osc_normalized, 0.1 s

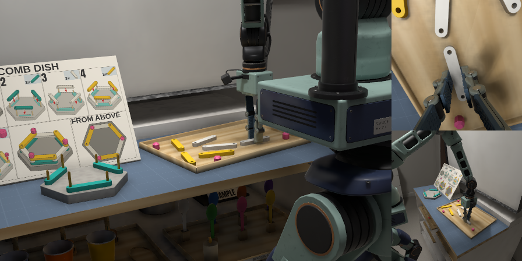R 485 -87 29, 0 0 -100, 100 2 0, 17. Base. Camera -672 683 416, 86 -43 -26, -46 -89 -4

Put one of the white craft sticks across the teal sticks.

[0.000, 0.000, 0.050, 0.000, 0.000, 0.000, 1.00, 0.000, 0.000, 0.000]
